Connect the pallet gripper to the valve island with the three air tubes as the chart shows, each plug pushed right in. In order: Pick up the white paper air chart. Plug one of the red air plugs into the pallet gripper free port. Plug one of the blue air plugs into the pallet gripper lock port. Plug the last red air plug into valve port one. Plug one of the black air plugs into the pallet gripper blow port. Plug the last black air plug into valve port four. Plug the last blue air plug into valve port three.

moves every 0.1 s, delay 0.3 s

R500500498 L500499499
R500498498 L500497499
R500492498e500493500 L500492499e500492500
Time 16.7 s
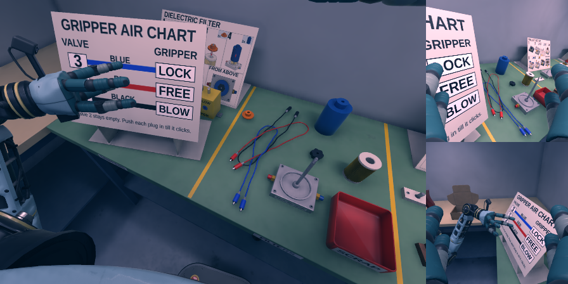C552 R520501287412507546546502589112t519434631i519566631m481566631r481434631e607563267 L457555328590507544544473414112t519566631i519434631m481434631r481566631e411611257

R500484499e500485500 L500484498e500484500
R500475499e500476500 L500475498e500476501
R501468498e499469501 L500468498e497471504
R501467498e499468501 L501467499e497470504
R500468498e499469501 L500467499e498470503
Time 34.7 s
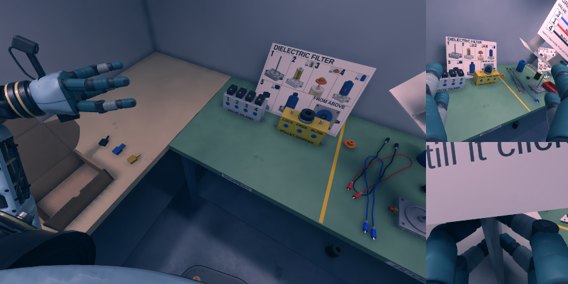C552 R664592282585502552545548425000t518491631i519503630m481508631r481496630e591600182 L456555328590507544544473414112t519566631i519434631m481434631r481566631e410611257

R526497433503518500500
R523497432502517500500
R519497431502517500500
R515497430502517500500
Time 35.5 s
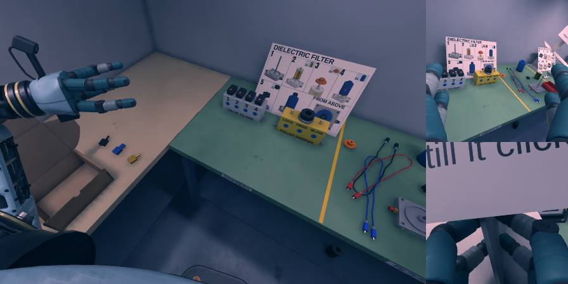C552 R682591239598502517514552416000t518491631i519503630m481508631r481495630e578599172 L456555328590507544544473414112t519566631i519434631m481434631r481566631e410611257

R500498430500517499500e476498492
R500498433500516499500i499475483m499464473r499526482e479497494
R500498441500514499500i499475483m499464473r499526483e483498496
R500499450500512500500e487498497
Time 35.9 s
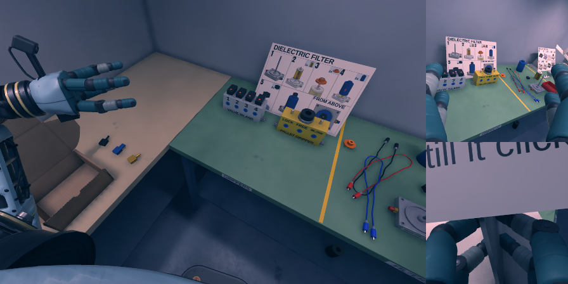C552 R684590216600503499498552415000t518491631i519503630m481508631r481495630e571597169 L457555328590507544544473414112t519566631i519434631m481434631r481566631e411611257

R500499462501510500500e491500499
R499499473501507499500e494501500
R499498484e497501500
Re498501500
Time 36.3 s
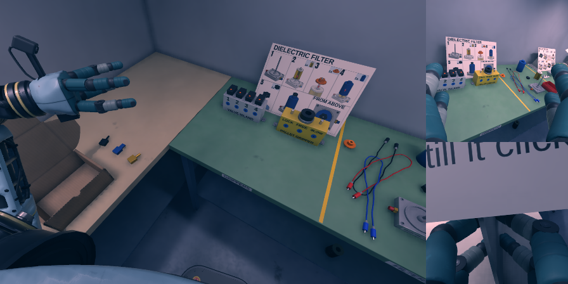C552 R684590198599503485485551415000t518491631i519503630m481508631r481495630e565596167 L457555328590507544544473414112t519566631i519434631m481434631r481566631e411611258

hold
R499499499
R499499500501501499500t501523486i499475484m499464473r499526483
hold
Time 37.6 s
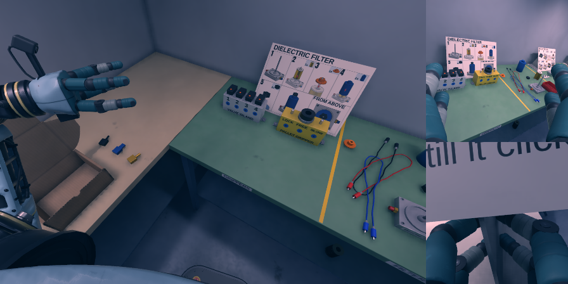C552 R684590193598502479481552417000t519491630i519504630m481508631r481495630e564596166 L457555328590507544544473414112t519566631i519434631m481434631r481566631e410611258

hold
hold
Ri499475484m499464472r499526484 B502496497
B506488492
B510478486
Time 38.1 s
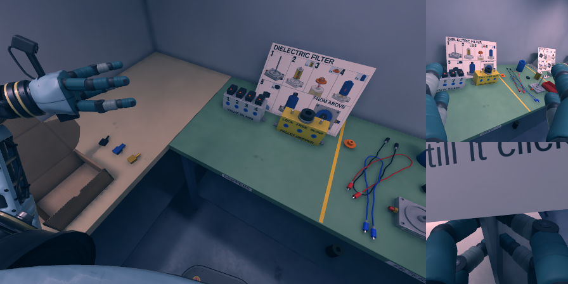C552 R684590193598501479482552417000t519491630i519504630m481508631r481495630e564596167 L457555328590507544544473414112t519566631i519434631m481434631r481566631e410611258

R505502501 B514470480
B518462474
B521455469
B523449465
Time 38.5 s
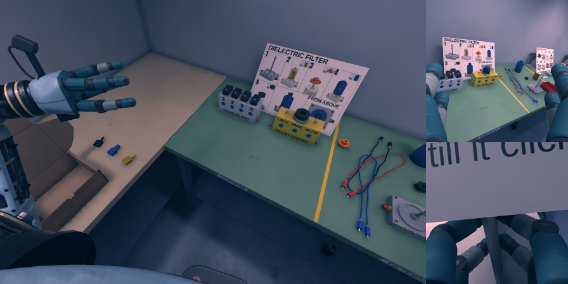C552 R685589193598501479482552417000t519491630i519504630m481508631r481495631e566596167 L457555328590506544544473414112t519566631i519434631m481434631r481566631e413611258

R500499500501500500500 B525444462
B526440460
B527437458
B528436457
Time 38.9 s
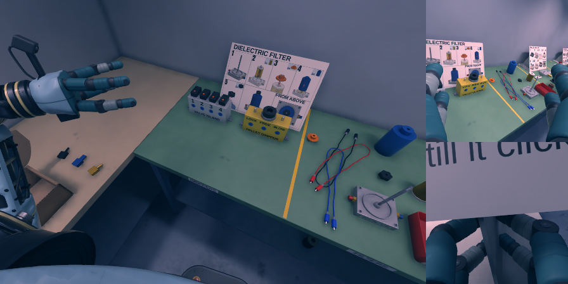C552 R684590193598501479482552417000t519491630i519504630m481508631r481495631e564596167 L457555328590507544544473414112t519566631i519434631m481434631r481566631e411611257

B528436457
R500499499 B527438458
B526441460
B525445463
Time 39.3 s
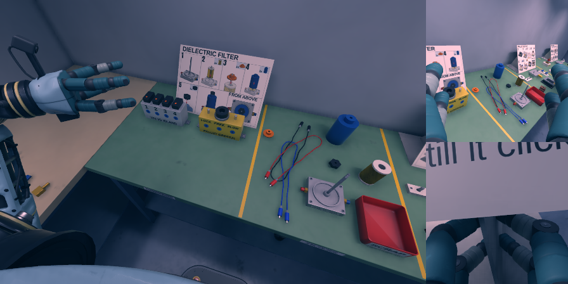C552 R684590193598502479482552417000t519491630i519504630m481508631r481495631e564596166 L457555328590507544544473414112t519566631i519434631m481434631r481566631e411611258

B523450466
B520456470
B517463475
B513471481
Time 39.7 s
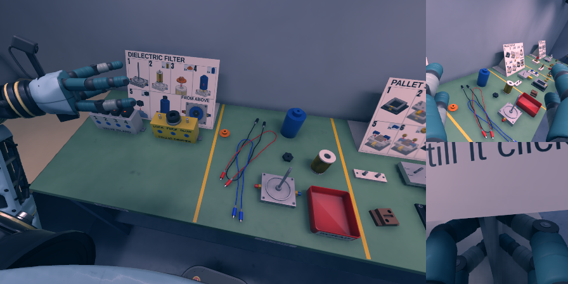C552 R684590192598502479481552417000t519491630i519504630m481508631r481495631e563596166 L456555328590507544544473414112t519566631i519434631m481434631r481566631e410611257

B509480487
B505489493
hold
hold
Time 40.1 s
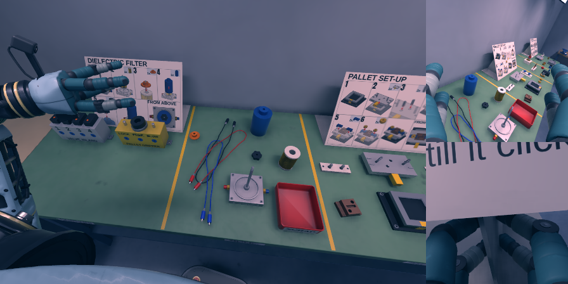C552 R684590192598502479481552417000t519491630i519504630m481508631r481495631e562596166 L456555328590507544544473414112t519566631i519434631m481434631r481566631e409611257

hold
hold
hold
hold
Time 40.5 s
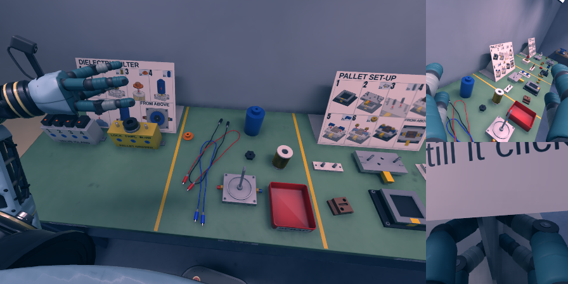C552 R684590193598502479481552417000t519491630i519504630m481508631r481495631e563596167 L456555329590507544544473414112t519566631i519434631m481434631r481566631e410611258

Ri499476484m499464471r499526483
hold
hold
L499500500
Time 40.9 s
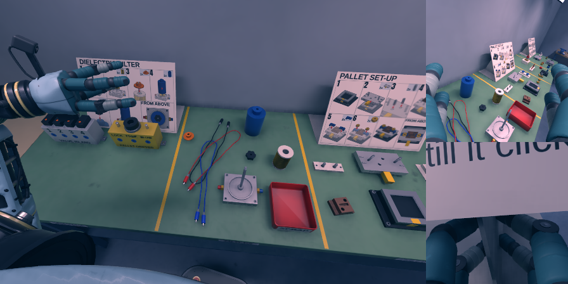C552 R684590193598502479482552417000t519491630i519504630m481508631r481495631e564596167 L457555328590507544544473414112t519566631i519434631m481434631r481566631e410611258

L503497499498501497500
L508491497495504491500e499499501
L515483495489508484500e497498503
L521475492482513476500e496497504
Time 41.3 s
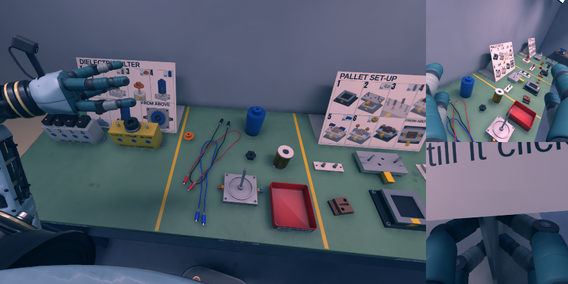C552 R684590193598502479482552417000t519491630i519504630m481507631r481495631e564596167 L457555328590507544544473414112t519566631i519434631m481434631r481566631e411611258

L526467490474517468500e495496505
R499499500 L528461489465523460500e495496506
L527456491454528454500e494496507
L523454496441534450500e494495508
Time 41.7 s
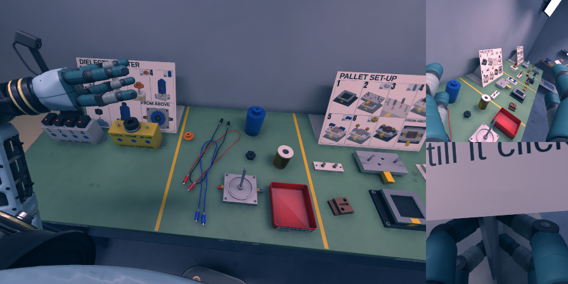C552 R684590193598502479481552417000t519491630i519504630m481507631r481495631e564596167 L461550327593498537534459415112t519566631i519434631m481434631r481566631e410611259

L518457506428540447500e493494508
L513466522415546445500e493493508
L512484541402551445500e492492508
L516510559391555445500e491491508
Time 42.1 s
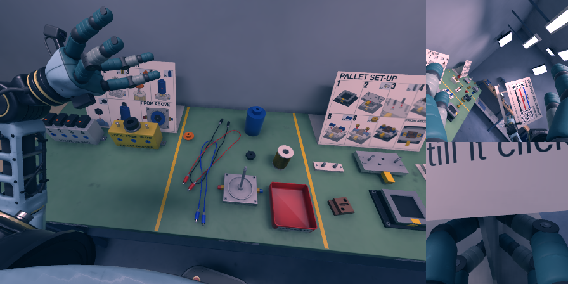C552 R684590192598502479481552417000t519491630i519504630m481507631r481495631e564596167 L469538324594472521493426433112t519566631i519434631m481434631r481566631e407609261

L526545573380555445500
L539588576370552446500
L552633564360546448500
L557668539356535452500e488487507
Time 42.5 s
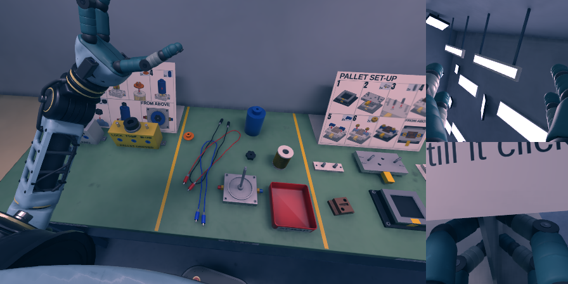C552 R684590192598502479481552417000t519491630i519504630m481507631r481495631e564596167 L474527333573436525433441545112t519566631i519434631m481434631r481566631e405606264

L551676515362521459500e491488513
L536660502375504466500e497490523
L520634497390489473500e504491531
L507613494402477480500e508491536
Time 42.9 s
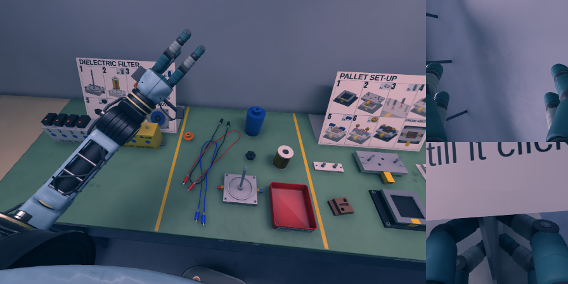C552 R684590192598502479481552417000t519491630i519504630m481507631r481495631e564596166 L488560356566466567477576561112t519566631i519434631m481434631r481566631e402604266

L497597490412468486500e511491537
L489584484422462492500e512490536
L482570479431458498500e512489534
Rt500523486i499476485r499526483 L476558476440456504500e512489531
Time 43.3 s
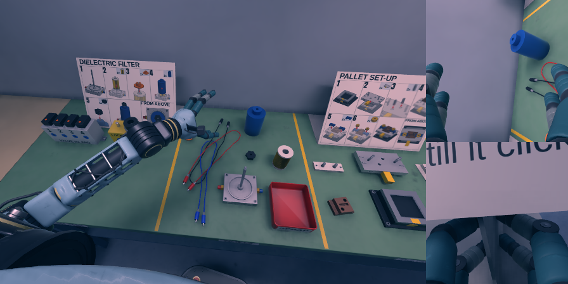C552 R684590192598502479481552417000t519491630i519504630m481507631r481495631e564596167 L498608357566535567513582444112t519566631i519434631m481434631r481566631e403602274

L471546475448456509500e512489529
L469536475457457512500e511489526
L468526478465460514500e510489522
L470518480472464515500e509490519
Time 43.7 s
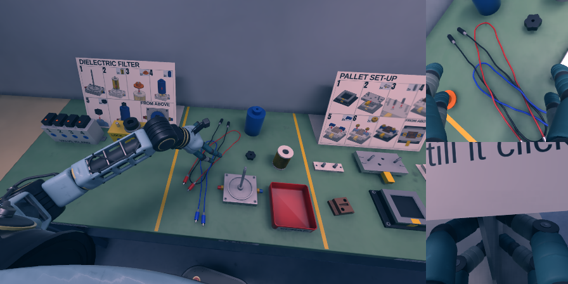C552 R684590192598502479481552417000t519491630i519504630m481507631r481495631e564596166 L495632352548574547545525414112t519566631i519434631m481434631r481566631e406598284

L473512484479470514500e508491516
L477507487484476512500e506493513
L482504491489482510500e505495509
L489502494493488506500e503497506
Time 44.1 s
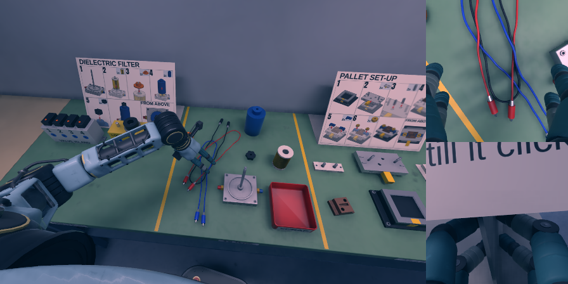C552 R684590192598502479481552417000t518491630i519504630m481507631r481495631e564596166 L484645344519596520582496443112t519566631i519434631m481434631r481566631e409595291

L494501496
L497500498
hold
hold
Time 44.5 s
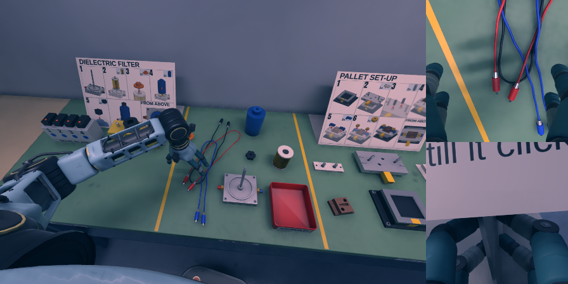C552 R684590192598502479481552417000t518491630i519504630m481507631r481495631e564596166 L478646340505599509593499463112t519566631i519434631m481434631r481566631e410593294

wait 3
L498499499
hold
hold
L498500499
hold
hold
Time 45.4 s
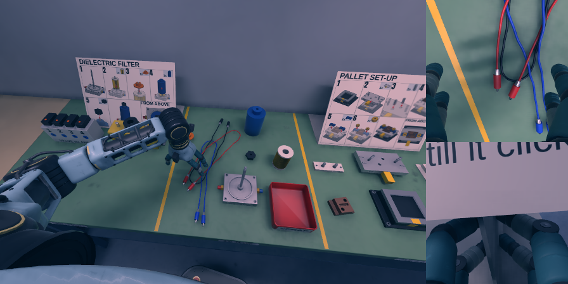C552 R684590192598502479481552417000t518491630i519504630m481507631r481495631e564596166 L477646340503600507594500466112t519566631i519434631m481434631r481566631e410593294

L499503502t500493500i500507500m500507500r500493500
L500506504t500488500i500512500m500512500r500488500
L502511508500499500500t500489500i500512500m500512500r500488500
L503514511t500489500i500511500m500511500r500489500
L504517513501499500500t500489500i500511500m500511500r500489500
L503519513501499501500t500489495i500511496m500511496r500489496
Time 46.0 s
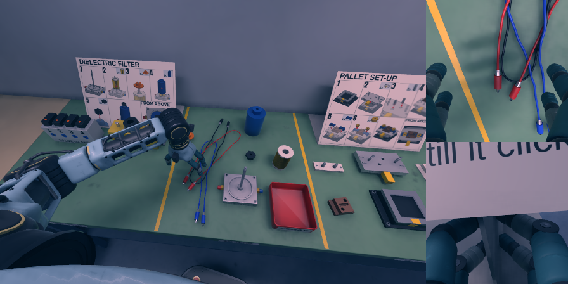C552 R684590192598502479481552417000t518491630i519504630m481507631r481495631e564596166 L476647340503600507594500466108t519562631i519438631m481438631r481562631e411593294

L502521508t500489488i500511491m500511491r500489491
Rr499526483 L500524502501499500500t500484482i500515484m500515484r500485484
Rr499526483 L498527494t500486485i500515484m500515484r500485484
Rr499526483 L495529490t500490490i500512487m500512487r500488487
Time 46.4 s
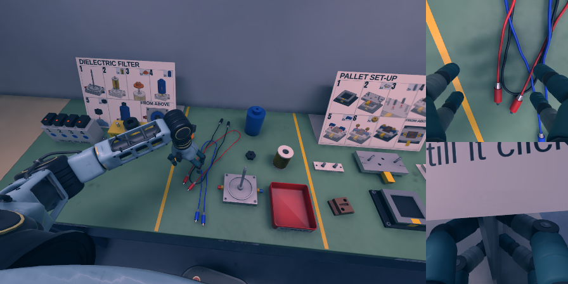C552 R684590192598502479481552417000t518491630i519504630m481507631r481495631e564596166 L478651343503600507594500467078t519547631i519452631m481452631r481548631e414595295

Rr499526483 L495526488t500497496i500508491m500508491r500492491
Rr499526483 L495521489t500498498i500503497m500503497r500498497
Ri499477486r499526483 Lt500498499i500502498m500502498r500498498
L498506496i500502499m500502499r500498499
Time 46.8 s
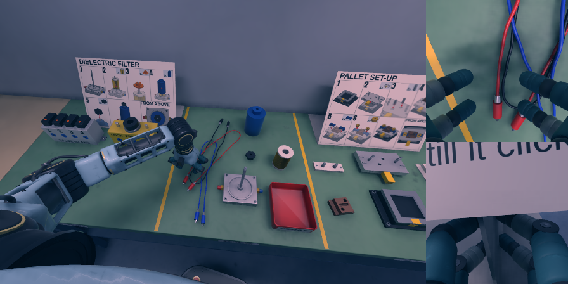C552 R684590192598502479481552417000t518491630i519504630m481507631r481495631e564596166 L478660344502600508595500468040t519527612i519471614m481471614r481529614e416597294

Lt500497498i500505498m500505498r500495498
Lt500499499i500501499m500501499r500499499
hold
hold
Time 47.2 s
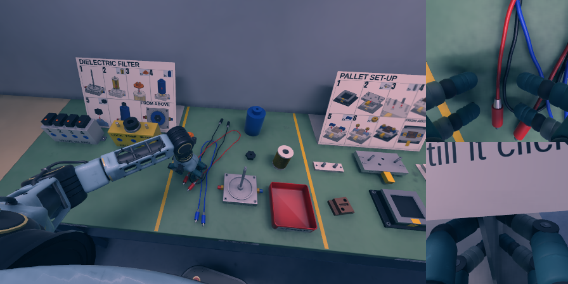C552 R684590192598502479481552417000t518491630i519504630m481507631r481495631e564596166 L477666341502600508595500468034t519525610i519475610m481475610r481525610e415598292

L498501499i500499500m500499500
L498503498499500500500t500501500
L497505497
L498507496
Ri499477486m499463470r499526483 L498507496
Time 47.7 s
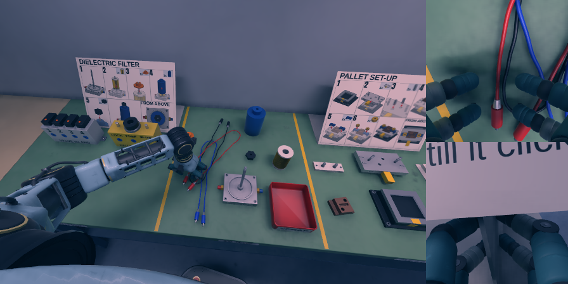C552 R684590192598502479481552417000t518491630i519504630m481507631r481495631e564596166 L477666341502600508595500468031t519524609i519476609m481476609r481524609e415599292

L498507496
L498506496
L499499500
Lr500501501
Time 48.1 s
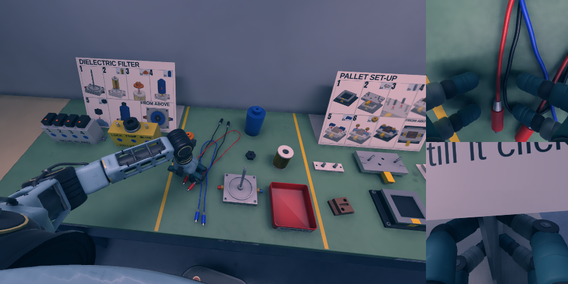C552 R684590192598502479481552417000t518491630i519504630m481507631r481495631e564596166 L477668340502600507595500468032t519524609i519476609m481476609r481524609e415599291

Lr500502502
Lm500499501
hold
hold
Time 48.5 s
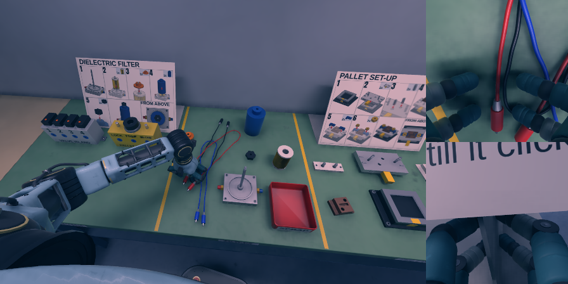C552 R684590192598502479481552417000t518491630i519504630m481507631r481495631e564596166 L477668340502600507595500468032t519524609i519476609m481476609r481524609e415599291

hold
hold
hold
L498502499
L498503499
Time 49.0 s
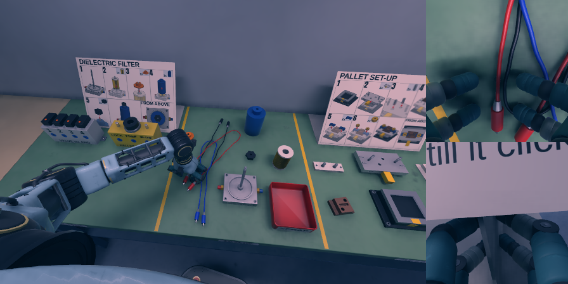C552 R684590192598502479481552417000t518491630i519504630m481507631r481495631e564596166 L477668340502600507595500468032t519524609i519476609m481475609r481524609e415599291

L498503499500500499500
L498503499501500499500t500495500i500505500m500505500r500496500
Lr500495500
Lt500495500i500505500m500505500r500495500
L499502500t500495500i500505500m500505500r500495500
L499502500t500495500i500505500m500504500r500495500
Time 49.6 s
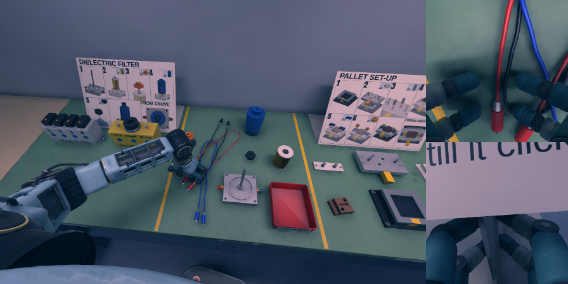C552 R684590192598502479481552417000t518491630i519504630m481507631r481495631e564596167 L477668340503600507595500468028t519522609i519478609m481477609r481523609e415599291

Lt500495500i500505500m500504501
Lt500495500i500505500m500504501r500496501
Lt500495500i500505500m500504501r500496501
Lt500495500i500505500m500504501r500496501
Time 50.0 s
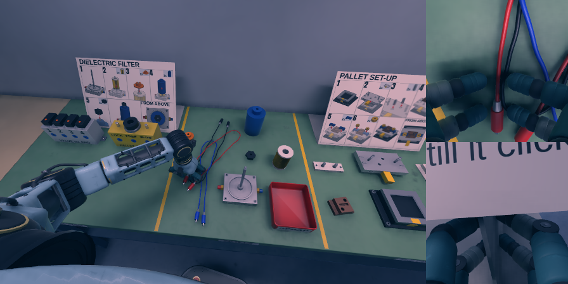C552 R684590192598502479481552417000t518491630i519504630m481507631r481495631e564596167 L477668340503600508595500468015t519516609i519484609m481483608r481517608e415599291

Lt500495500i500505500m500499501r500496501
Lt500495500i500505500r500501500
Lt500495500i500505500r500501500
Lt500495500i500505500
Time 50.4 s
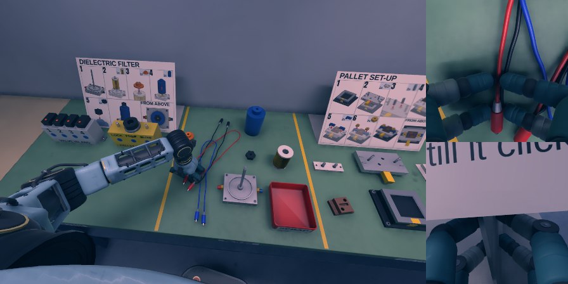C552 R684590193598502479481552417000t518491630i519504630m481507631r481495631e564596167 L477668340503600508595500468004t519509609i519490609m481487609r481514609e415599291

Lt500495500i500505500
Lt500499500i500506499
Lt500500499i500507498
Lt500497498i500504496m500502499r500498499
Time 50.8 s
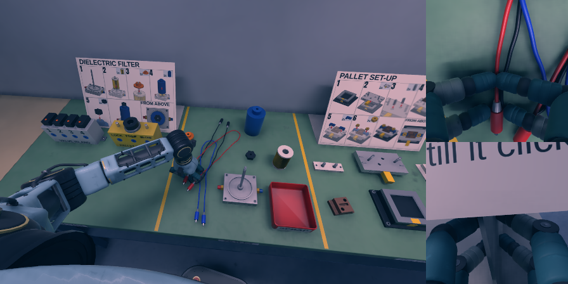C552 R684590192598502479481552417000t518491630i519504630m481507631r481495631e564596167 L477668340503600508595500468000t519506610i519493610m481486608r481514608e415599291

Lt500495496i500507493m500505497r500495497
Lt500493495i500509491m500508495r500492495
Lt500493495
hold
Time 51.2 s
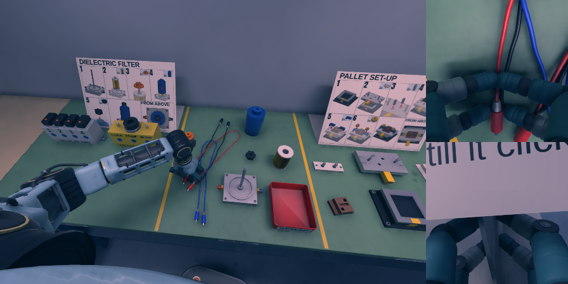C552 R684590192598502479481552417000t518491630i519504630m481507631r481495631e564596167 L477668340503600508595500468000t519506610i519494611m481486608r481514609e415599291

hold
L498499500
L498495500
L496485500501502500500
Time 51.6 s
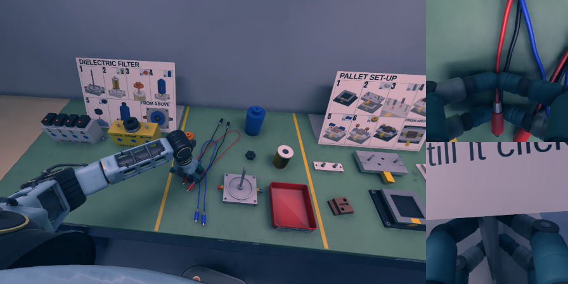C552 R684590192598502479481552417000t518491630i519504630m481507631r481495631e564596167 L477668340503600508595500468000t519505609i519494610m481488607r481513608e415599291

Ri499477487m499463470r499526484 L495475500502505500500
L493469500505513501500
L491469499507520502500
Rt501524486i499477486m499463470r499526483 L490473498509528503500
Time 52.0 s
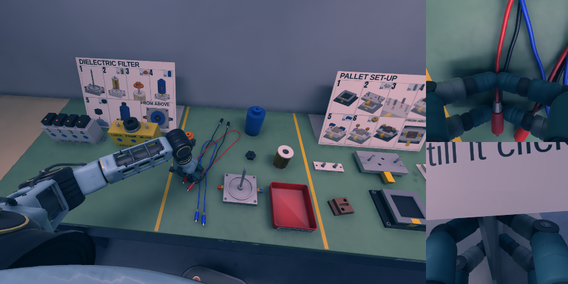C552 R684590192598502479481552417000t518491630i519504630m481507631r481495631e564596166 L476666340503600509594500467000t519505609i519494610m481488607r481513608e414599291

L487478498510534505500
L485483498510537506500
L482486498509539508500
L479488497508539509500
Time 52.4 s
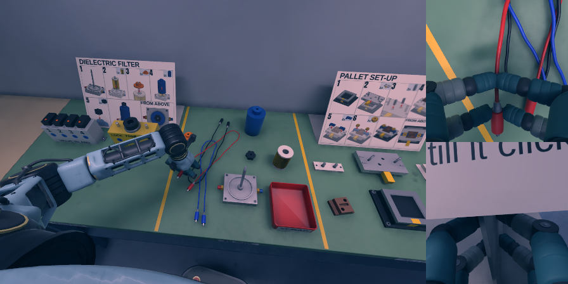C552 R684590192598502479481552417000t519491630i519504631m481507631r481495631e564596166 L474657340503599516585505447000t519505609i519494610m481488607r481513608e409595291

L476490497507539510500
L474491498507539511500
L471493498506539512500
L470495499505538513500
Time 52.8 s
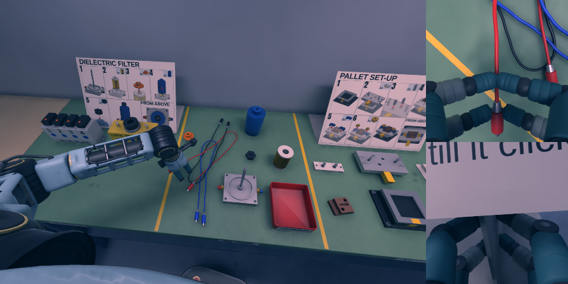C552 R684590192598502479481552417000t519491630i519504631m481507631r481495631e564596166 L469652340503597525555519418000t519505609i519494610m481488607r481513608e401589290

L468496499504538513500
L466498499502538514500
L465499500501538515500
L464500501500538516500
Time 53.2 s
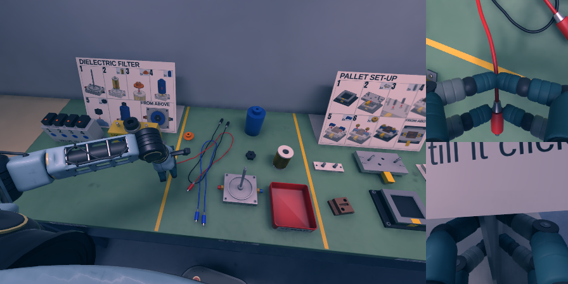C552 R684590192598502479481552417000t519491630i519504631m481507631r481495631e564596166 L460650340502595530513529405000t519505609i519494610m481488607r481513608e394581287

L463501501499538516500
L463501502497537517500
L463502503495537517500
L463503504493537517500
